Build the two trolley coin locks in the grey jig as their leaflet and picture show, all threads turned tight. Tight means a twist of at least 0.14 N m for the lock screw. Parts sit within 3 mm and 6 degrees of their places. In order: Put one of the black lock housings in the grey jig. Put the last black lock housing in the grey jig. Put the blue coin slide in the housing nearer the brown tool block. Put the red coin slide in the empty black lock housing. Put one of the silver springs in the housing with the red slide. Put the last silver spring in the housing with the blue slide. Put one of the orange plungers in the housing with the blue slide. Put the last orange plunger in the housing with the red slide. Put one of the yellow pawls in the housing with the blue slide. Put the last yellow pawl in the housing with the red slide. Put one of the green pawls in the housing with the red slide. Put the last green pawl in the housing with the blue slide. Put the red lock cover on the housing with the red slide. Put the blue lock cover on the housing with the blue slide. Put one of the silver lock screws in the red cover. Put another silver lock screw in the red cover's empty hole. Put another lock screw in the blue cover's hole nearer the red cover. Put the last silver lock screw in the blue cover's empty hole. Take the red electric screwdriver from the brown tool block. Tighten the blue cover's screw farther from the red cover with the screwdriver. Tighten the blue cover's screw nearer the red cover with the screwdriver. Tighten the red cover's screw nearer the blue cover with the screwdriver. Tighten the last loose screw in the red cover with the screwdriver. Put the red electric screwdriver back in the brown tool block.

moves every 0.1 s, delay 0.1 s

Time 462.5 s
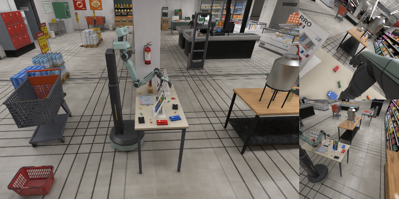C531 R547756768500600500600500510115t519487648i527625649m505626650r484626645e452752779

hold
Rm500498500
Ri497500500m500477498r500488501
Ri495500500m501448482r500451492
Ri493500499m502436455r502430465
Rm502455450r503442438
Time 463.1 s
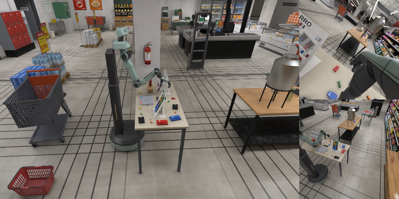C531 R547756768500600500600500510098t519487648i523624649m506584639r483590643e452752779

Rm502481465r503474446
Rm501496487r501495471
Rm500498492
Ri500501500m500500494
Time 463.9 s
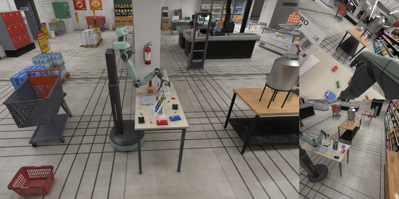C531 R549756766500600499600500509072t520492649i520615650m508553590r487548580e453751779

R522500473496503500500t500510500i500495500
R526500467495504499500t500504500i500495500
R530500464494504499500t500504500
R532501461494504499500t500504500i500496500
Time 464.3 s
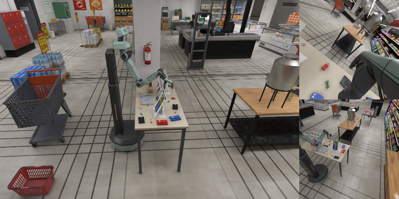C531 R561757751500600492600501503058t520503649i520606650m508553590r487548580e464746773

R531508462494504499500t500513500i500489500m500500497r500500497
R530517463494504499500t500501500i500501500m500499500r501500500
R526527468493505499500t500498500m500500501r500500501
R521537474493505499500
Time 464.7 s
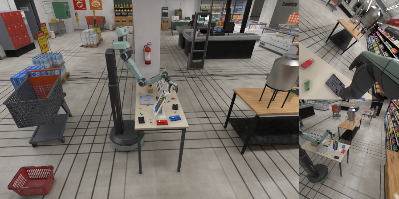C531 R574764734498599484600501496051t520508649i520604650m508552589r487548579e472741768

R516543482494504499500
R511544488494504499500
R507542493494503499500
R504539496495503499500
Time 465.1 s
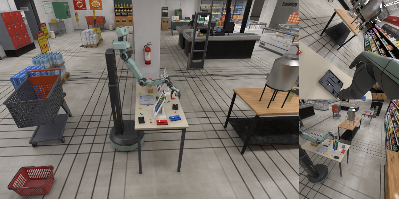C531 R580782728497597476600501491054t520506649i520606650m508553590r487548580e472741769

R502535498495503499500
R501531500496502499500
R500526501497502500500
R500521501497502500500
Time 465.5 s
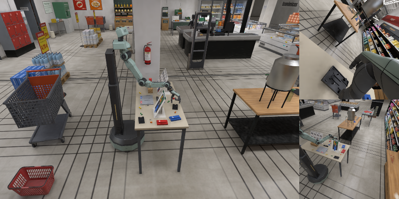C531 R581796727495596471599501486054t520506649i520606650m508553590r487548580e471741771

R500515501
R499511501
R500507500
hold
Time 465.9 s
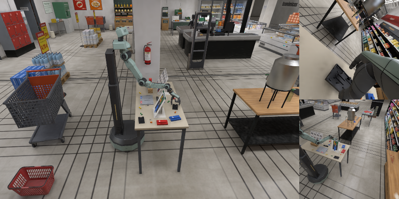C531 R581801727495595469599500486054t520506649i520606650m508553590r487548580e471742771

R500500500
hold
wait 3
R499503496
R498506492
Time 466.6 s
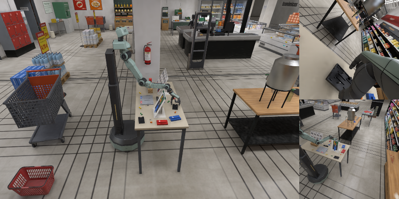C531 R581801727496595469599500486054t520506649i520606650m508553590r487548580e471742771

R499511493
R500514497
R500512500
R500507501
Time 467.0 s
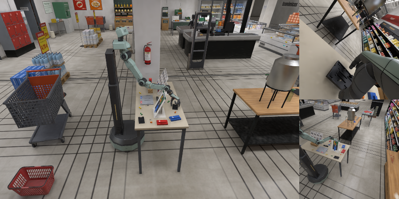C531 R580807724495595470599500486054t520506649i520606650m508553590r487548580e472741770

R500503501
hold
R500500500
Rt500503500i500496500
Rt500505500i500495500
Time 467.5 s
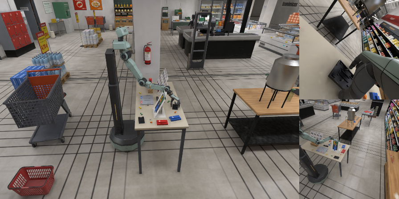C531 R580808724496595469599500486054t520506649i520606650m508553590r487548580e472741770

Ri500495500
Rt500504500i500495500
Rt500504500i500495500
Rt500504500i500495500
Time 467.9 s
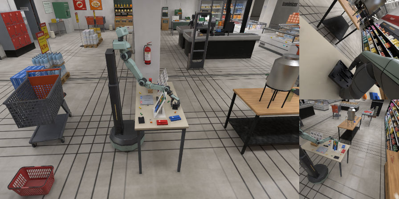C531 R580808724496595469599500486046t520511649i520599650m508553590r487548580e472741770

Rt500499500i499500500
Rt500504500i500495500m500500499r500500499
Rt500510499i501490499m500499496r500500496
Rt500514499i501487499
Rm500500496r500500496
Rt500515499i501486499m500500496r500500497
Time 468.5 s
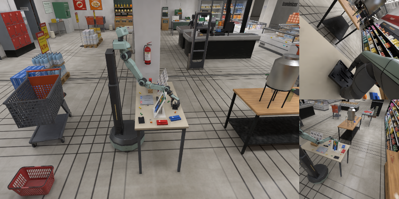C531 R580808724496595469599500486042t519513649i519597650m508552586r487548576e472741770

Rt501514499m500500496r500500497
Rm500500496r500501497
Rm500500496r500501497
hold
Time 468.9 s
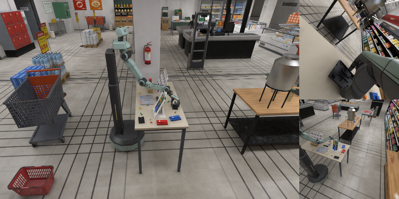C531 R580808724496595469599500486042t519513649i519596650m508552581r487549572e472741770

R500499500m500500496r500501497
R500497500
R500496500
R499493500500501500500m500502499r500501498
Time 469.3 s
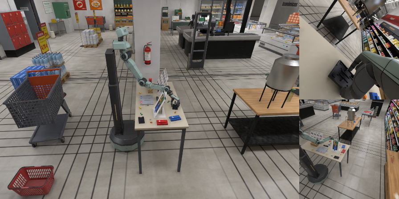C531 R580807724496595469599500486042t520513649i519596650m508552577r487550569e472741770

R498489501500504500500
R494485502500507500500
R487484504500509500500
R478486507500511500500
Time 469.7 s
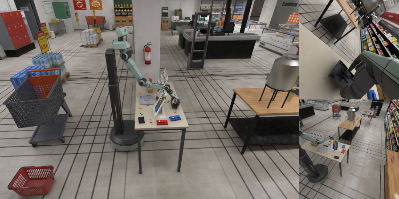C531 R579803725494595470598500480043t520513649i519596650m508554576r486551567e471742771

R469489510500513500500
R462494512500515501500
R459498513500517501500
R458500514500518501500
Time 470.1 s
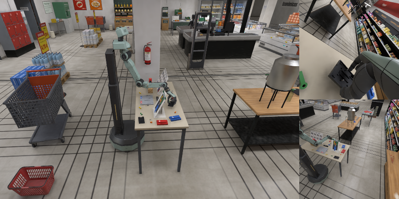C531 R564798729488595472591499459043t520513649i519596650m508554576r486551567e457750778

R458500514500518501500
R457500513499518502500
R457501513500518502500
R457501514500518501500
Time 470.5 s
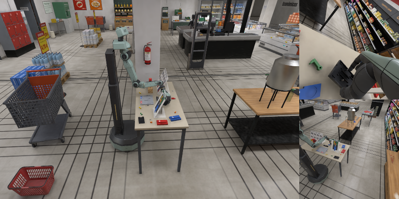C531 R547798735482595476579499438043t520513649i519596650m508554576r486551567e447754783

R457501513500518501500
R457500513500518502500
R457500513500518502500
R457501514500518501500
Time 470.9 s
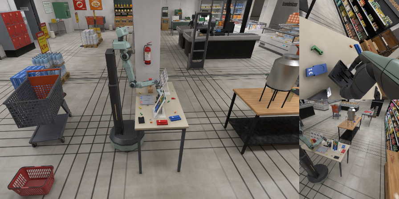C531 R528798741476595482559499419043t520513649i519596650m508554576r486551567e436756786

R457501513500518501500
R458501512500517502500
R461501512501516502500
R465500511501515501500
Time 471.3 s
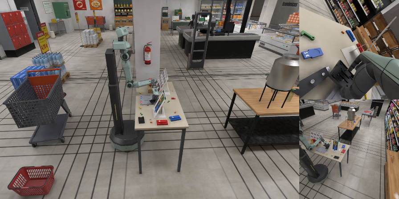C531 R506798747472595489533499406043t520513649i519596650m508554576r486551567e423758789

R468500510500514501500
R471501508500512502500
R476501507500510502500
R481503506501508501500t500514499r500501500
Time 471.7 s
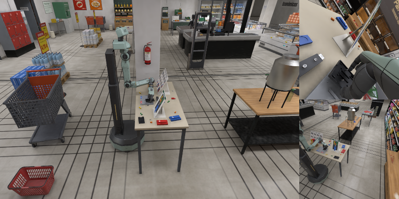C531 R493798751470595495514499401043t520513649i519596650m508554576r486551567e416758789

R487507504501506501500
R492510502500504501500
R498509501
R500506500
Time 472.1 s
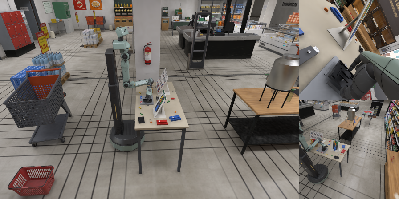C531 R487801753469595498506500400043t519513649i519596650m508554576r486552567e414758789

R500503500
hold
hold
hold
hold
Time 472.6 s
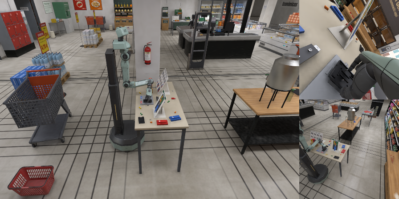C531 R488802753469595498506500400043t519513649i519596650m508554576r486552567e414758789

R501500500
R501501500500500499500
R501502500
R500503500
R500503500
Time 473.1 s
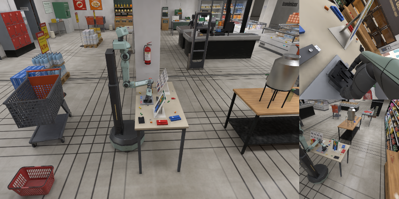C531 R488803753470595498506500400043t519513649i519596650m508554576r486552567e414758789

R500503500
R500502500
R500502500
hold
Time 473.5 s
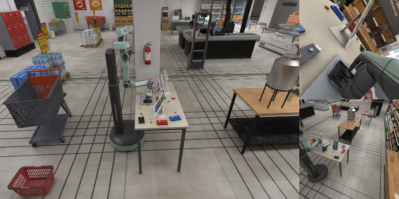C531 R488804753470595498506500400043t519513649i519596650m508554576r486552567e414758789

hold
hold
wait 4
Rt500507500i501493500
Rt501500500i500499500
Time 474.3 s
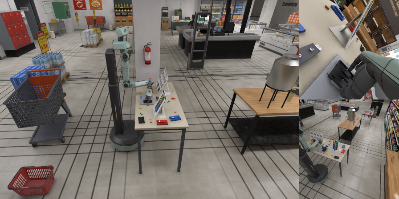C531 R488805753470595498506500400043t519513649i519596650m508554576r486552567e414758789

Rt500499500i500501500
hold
Rt500499500i500501500
Ri500501500
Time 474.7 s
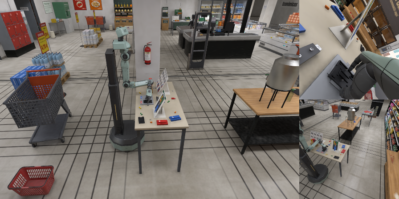C531 R488804753470595498506500400045t519512649i519598650m508554576r486552567e414758789

Rt500495500i500505500m500500501r500500501
Rt500495500i500506500m500499506r500498505
Ri500505500m500498509r500499506
Rt500499500m500498509r500499506
R500499500t500501500m500500507r500499506
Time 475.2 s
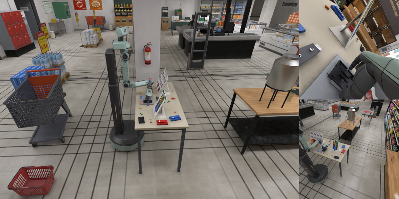C531 R488804753470595498506500400052t519507649i519604650m508552583r487551573e414758789

R500498500t500501500r500498505
R500496500r500498504
R500493500m500500501
R500491500m500500501
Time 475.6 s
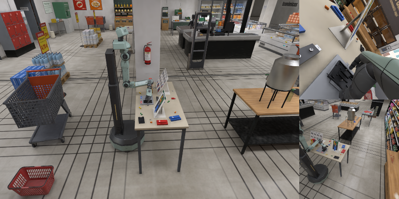C531 R488804753470595498506500400052t519507649i519604650m508553589r487549578e414758789

R500489500r500500501
R499491496500502500500t500499500i500502500
R498495490500504499500
R497499484500507499500
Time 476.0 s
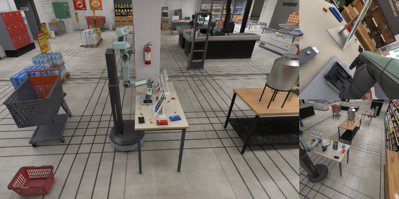C531 R488799752470595498505500400052t519507649i519605650m508553589r487548580e415758789

R496500477500510498500
R494500471500512498500
R493500465499515497500
R493499460498517496500
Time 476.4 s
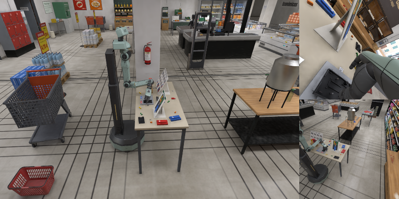C531 R486799741474596504488501401053t519507649i519606650m508553589r487548580e419758789

R492499458498518497500
R491500458498518497500
R491500458498518497500
R491499457497519497500
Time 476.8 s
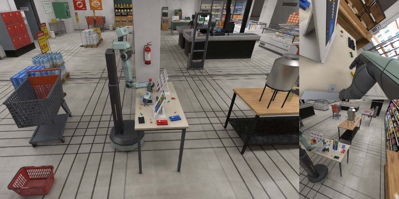C531 R482799723481598509461501408053t519507649i519606650m508553589r487548580e427757785

R491499457497519497500
R492500458497518497500
R492500458497518498500
R492499458496518498500
